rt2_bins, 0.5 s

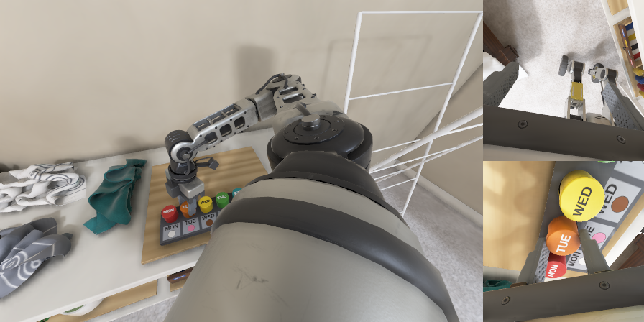R 330 -250 61, 6 17 -98, -95 31 -1, 40. L 360 270 305, 0 0 -100, 0 -100 0, 110. Base. Head -66 43. Camera 72 -75 492, 30 -67 -68, -91 -41 0

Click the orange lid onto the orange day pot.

0 128 128 137 128 128 128 132 128 128 128 128 128 128 0 128 128 128 128 128
